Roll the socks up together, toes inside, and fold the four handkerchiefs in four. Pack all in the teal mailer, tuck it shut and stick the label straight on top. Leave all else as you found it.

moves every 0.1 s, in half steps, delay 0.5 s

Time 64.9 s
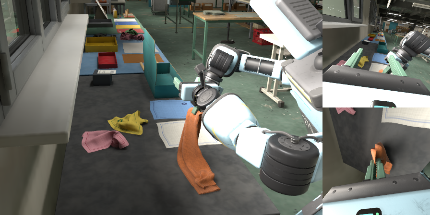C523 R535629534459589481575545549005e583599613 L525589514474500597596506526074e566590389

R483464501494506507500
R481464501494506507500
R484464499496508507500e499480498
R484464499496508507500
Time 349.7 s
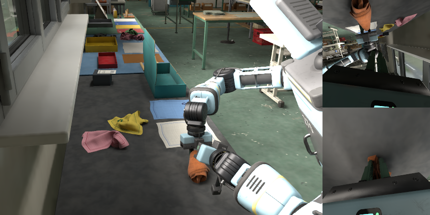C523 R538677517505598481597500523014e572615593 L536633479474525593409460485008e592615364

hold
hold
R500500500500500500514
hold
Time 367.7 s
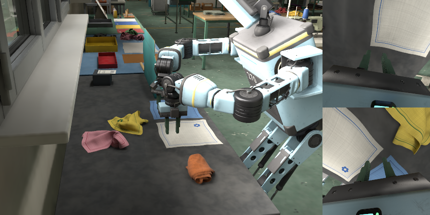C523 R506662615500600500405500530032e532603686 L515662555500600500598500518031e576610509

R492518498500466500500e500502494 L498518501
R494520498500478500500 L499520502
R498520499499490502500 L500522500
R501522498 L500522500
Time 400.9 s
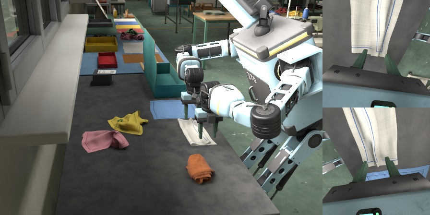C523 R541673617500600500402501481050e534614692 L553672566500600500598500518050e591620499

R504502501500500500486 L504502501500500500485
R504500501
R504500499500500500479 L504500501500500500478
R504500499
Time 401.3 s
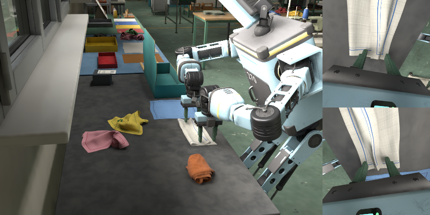C523 R541677617500600500402500481050e534616692 L553677566500600500598500518050e591621499

R504500501500500500493 L504500499500500500489
R504500501 L504500499
R504500501500500500493 L504500501500500500490
R504500501 L504500501500500500490
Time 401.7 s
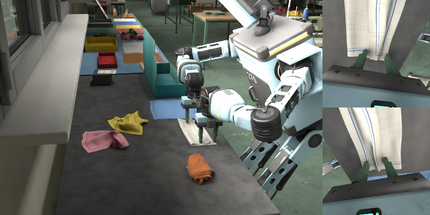C523 R542678617500600500402500481030e535617692 L554677566500600500598500518039e591622499

R504500501500500500495 L504500501500500500497
R504500501
R506500502500500500495e498494501 L504500501500500500495
hold
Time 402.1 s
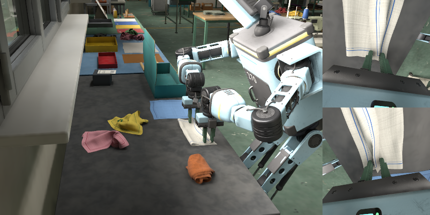C523 R543678617500600500402500481015e535617692 L555677566500600500598500518014e592622499

R504498499 L502500499
hold
R500500500
hold
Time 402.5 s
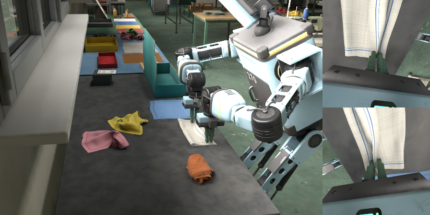C523 R544678617500600500402500481003e534616692 L556677567500600500598500518002e592622499

hold
hold
R504498501 L504496501
R506496502500500500510 L504494501500500500510
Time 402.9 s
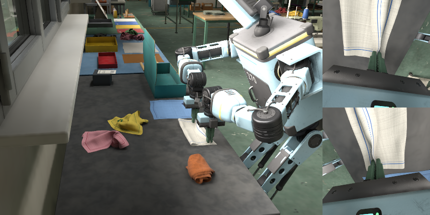C523 R545677617500600500402500481003e534616692 L556677567500600500598500518002e592622499

R500496500 L498496499
R492498498500500500521 L492498500500500500513
R488500497 L488500499
R488500497500500500513 L488500499500500500513
R488500499 L488500499
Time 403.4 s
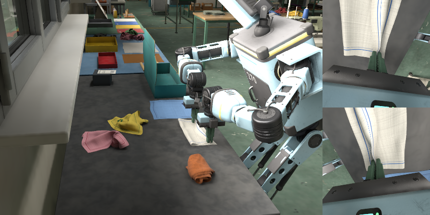C523 R545677617500600500402500481003e534616692 L557677567500600500598500518005e592622499

R488500499500500500512 L488500499500500500512
R488500499 L488500499
R488500497 L490500499
R492500498 L494500498
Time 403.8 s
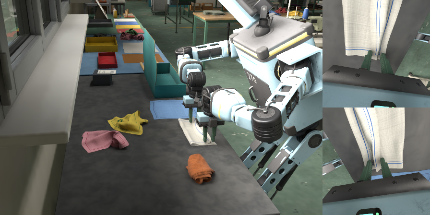C523 R544677617500600500402500481025e534616692 L555676566500600500598500518025e592622499

hold
hold
hold
R509500498500500500510 L507500504500500500510
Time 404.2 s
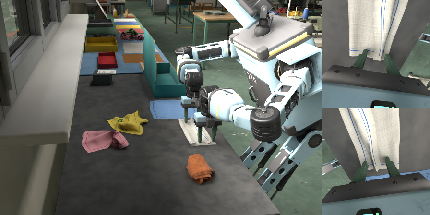C523 R541677617501600501402501481050e534615692 L553676566500600500598500518049e591622499

R520502497500500500520 L516502509500500500520e501496498
R524502497 L522502511
R523502498 L520502510
R517504499 L515504506
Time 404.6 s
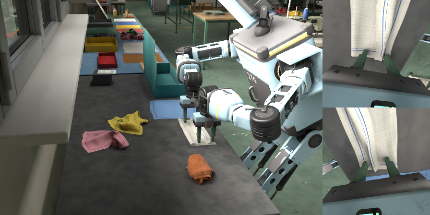C523 R540677616500600500402501481050e534615692 L552676566500600500598500518049e591622500

R510502501 L509502505
R508502500 L508502502
R506502502 L508502502
R508502500 L508502500
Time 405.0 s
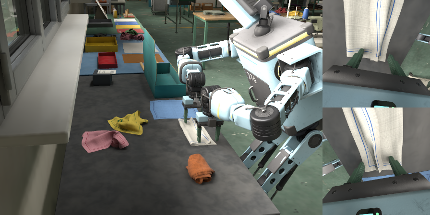C523 R544677616500600500402500481070e534616691 L555676568500600500598500518069e591621500

R508500500 L508500500
R510500501 L510500501
R510500503 L510500503
R510500503 L510500503
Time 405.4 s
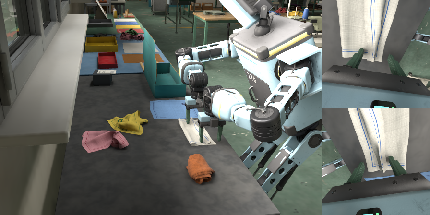C523 R546678616500600501402501481070e534617691 L557677568500600500598500518069e591622500

R510500503 L510500503
R506496502 L506496500
R504494501 L504494499
R502492501 L502492501
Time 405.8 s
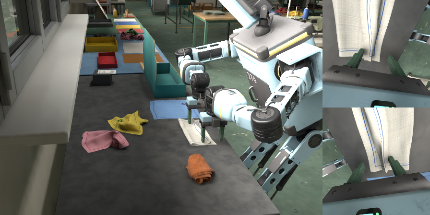C523 R548678616500600500402500481070e534617691 L559677569500600500598500518069e592622499

R504494501 L502494501
R504494501 L504494501
R504494499 L506494500
R504492499 L506492500
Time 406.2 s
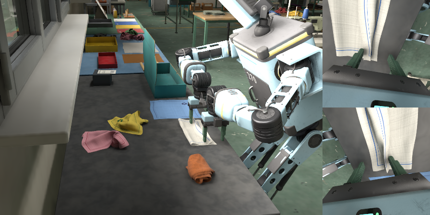C523 R550677617500600500402500481070e535617691 L561677569500600500598500518069e592622499

R506492500 L504492501
R508494502 L506494502
R508496502 L508496502
R508496502 L510496501
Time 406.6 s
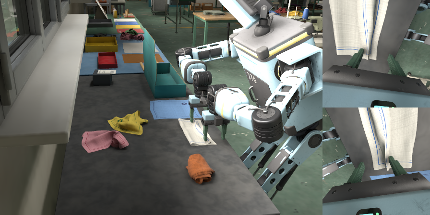C523 R551676617500600501402500481070e534617691 L562675569500600500598500518069e592622499

R510496501 L510496501
R512498501 L510498503
R512498501 L510500503
R512500503 L512500503
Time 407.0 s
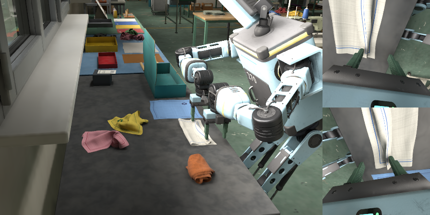C523 R552675617500600501402500481070e534616691 L563674569500600500598500518069e592621498

R510500503 L512500501
R506500502
hold
hold
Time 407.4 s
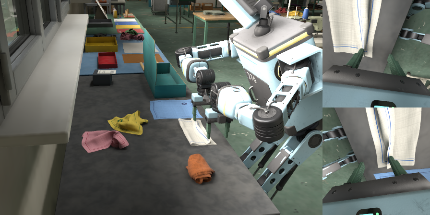C523 R554674617500600501402500481070e534616691 L565673570500600500598500518069e593621498

R485490500500500500485e496486505 L485488496500500500485
R471480500500500500482e495478509 L472478490500500500483
R460484501 L464484487
R456496500 L462496487500500500496
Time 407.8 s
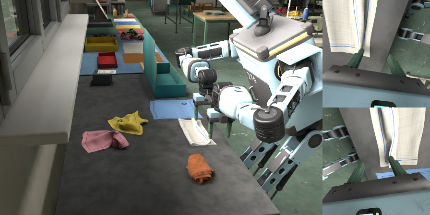C523 R556674618500600501402500481070e534616691 L567673570500600500598500518069e593621498

R456502500 L460502486
R461502499 L462504487
R475508499 L477510493
R492516500 L492516498
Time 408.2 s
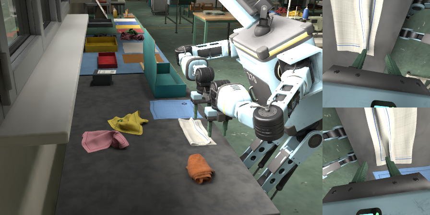C523 R551671618500600500402500481052e534613692 L562670568500600500598500518052e592619498

R500522500 L500520500
R500520500 L502520501
R500520500 L500520500
R500518500500500500491 L500518500500500500492
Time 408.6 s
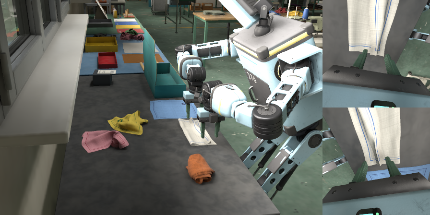C523 R543671618501600501402501481052e534613693 L555671566501600500598499518050e591619498

R502512501 L502512501
R502504501500500500488 L502504501500500500493
R502500501 L502500501
R502500501500500500492 L502500501500500500493
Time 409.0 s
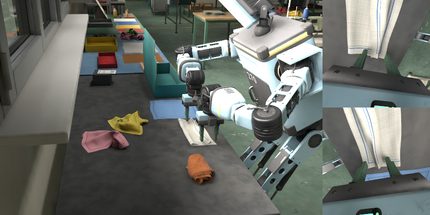C523 R543676618500600501402501481052e534616693 L555676566500600500598500518050e592621499

R502500501 L502500501
R504500501500500500494 L502500499500500500493
L502500499
R502500499500500500492 L502500501500500500490
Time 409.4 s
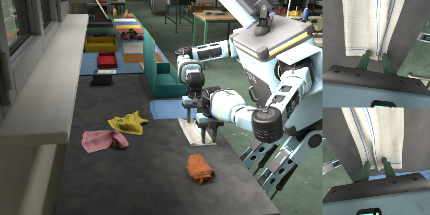C523 R543678618501600501402501481036e535616693 L555677566501600500598499518035e592622499

R502500499 L502500501500500500490
R502500501500500500495 L502500501500500500496
R504500501 L502500501
R504500501500500500495 L504500501
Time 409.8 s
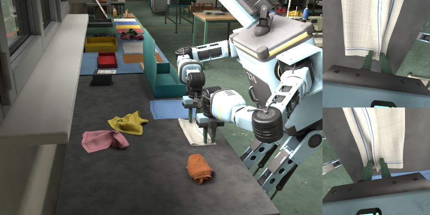C523 R544678618501600501402501481022e535617693 L556677566501600500598499518021e592622499

L504500501500500500495
hold
R500500500
hold
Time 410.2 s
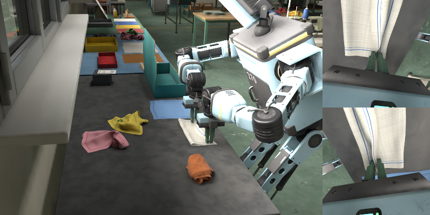C523 R544678618501600501402501481008e535617693 L556677566501600500598499518007e592622499

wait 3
R492482500 L490484497
R482466497498502501500 L482466497e488474499
R478460498 L478458498e485472500
R478462498 L476462497
R472466496 L471466494
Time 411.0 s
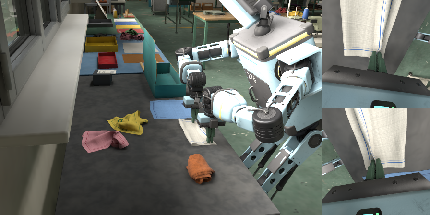C523 R545678618501600501402501481003e535617693 L557677566501600500598499518002e593622499

R466472494 L467472492
R464474494e496476493 L464474494
R464474494 L462476493
R462480493 L459482492
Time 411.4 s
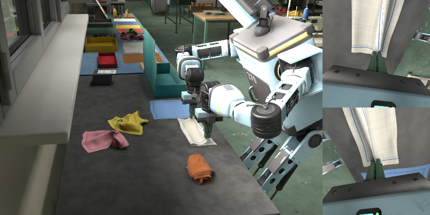C523 R540670617500600499402500482003e534612694 L552669566500600500598500518002e590617499

R458488494 L456488493
R458492494 L456492493
R458492494 L455492491
R456498493 L455498491
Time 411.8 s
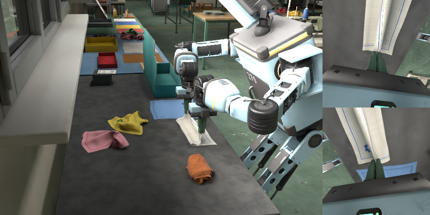C523 R533664616500600499402500482003e533608693 L544663564501600500598499518002e587614500

R456506493 L457506492
R457510492 L457510492
R459510492 L457510492
R462514495502500501500 L459516492
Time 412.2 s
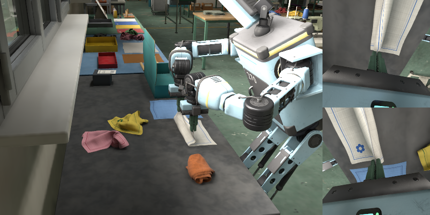C523 R524662615500600499402500482003e533607691 L535661562501600500598499518002e583613503

R464522496 L462524493
R464526494 L464526494
R466528494 L465526492
R470530495 L471530494
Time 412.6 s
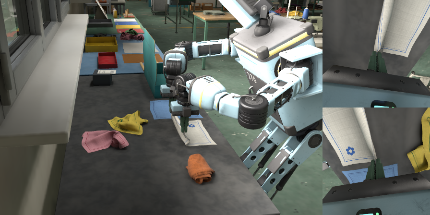C523 R514663613500600499402500482003e533607687 L525662561501600500598499518002e580614507

R476536497e502510486 L476538495e492508512
R480540496 L478540496
R480536496 L480536496
R488522499 L488522499
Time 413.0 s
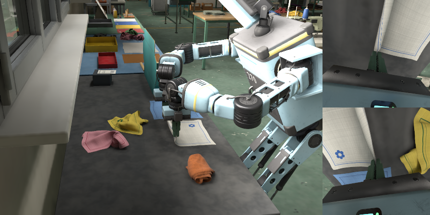C523 R508668612501600500402501482003e533609684 L518667559501600500598499518002e577615510

R496508501 L496512499
hold
hold
hold
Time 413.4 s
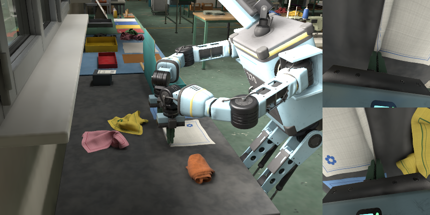C523 R502676611501600500402501482003e534612680 L513675558501600500598499518002e575617513

R500500500
L498498499
R496498499 L492498498
R492498498 L487498496
R490498497 L484498497
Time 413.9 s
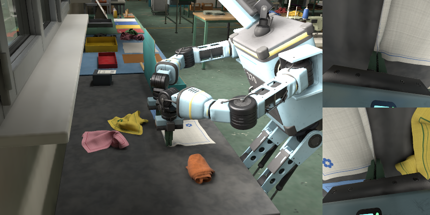C523 R501678611500600500402500482003e534613679 L511677558500600500598499518002e575618515

R492498498500500500512 L486496498500500500513
R492498498 L488496497
R492498498500500500526 L490498497500500500521
R490496497 L492498500
R490496497500500500516 L492498500499500502516
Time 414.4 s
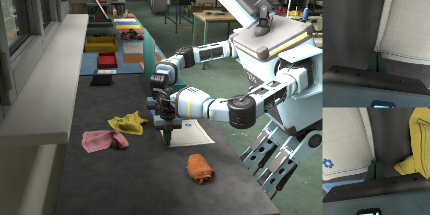C523 R500677610500600500402500482003e534613678 L509677558501600500598499518002e574618515

R492498498 L490498499
R494492500500500500508 L494492498500500500508
R500476500 L500476500
R506462502500500500508 L506462502500500500508
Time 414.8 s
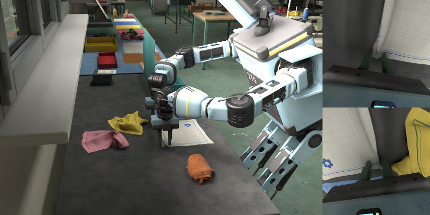C523 R498677610500600500402500482030e534613677 L507676557501600500598499518030e573618517

R508456502 L508456500
R518462503 L518462503
R539474501e496484522 L540476514
R558484502e496488528 L558486521
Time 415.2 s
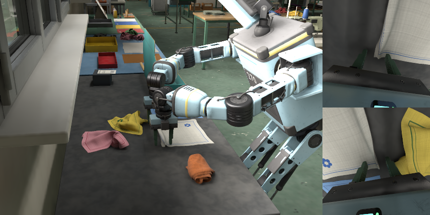C523 R497675610501600500402501482052e534612676 L506674557500600500598500518052e572617518

R568486503 L567488522e524496469
R568486503500500500500 L569488522
R566486503 L567488522
R556490502 L555492518
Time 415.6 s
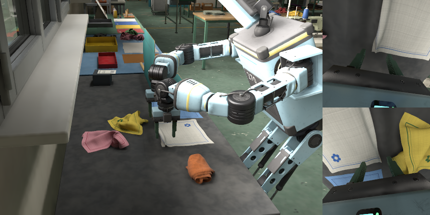C523 R500667610500600500402500482060e533609678 L509666558500600500598500518060e572614516

R531494501 L531496509
hold
hold
hold
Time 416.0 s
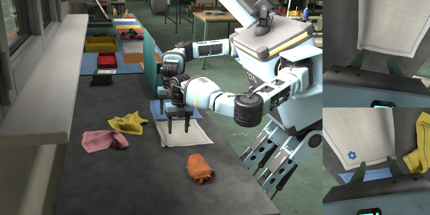C523 R516663611500600500402500482060e533607685 L525663563500600500598500518060e579614508

R498520501 L499518504
R496538505500498500500 L498534506500498500500
R494546507500496500500 L498544506
R492544506 L498542506500498500500
